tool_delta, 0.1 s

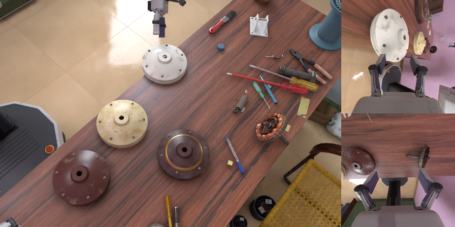R -350 767 41, 0 100 0, -67 0 -74, 96. L 9 920 842, 1 55 -84, -33 -79 -52, 62. Camera 1006, 5 89 46, 100 -6 0

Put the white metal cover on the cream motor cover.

R500500500 L487488497489511486501
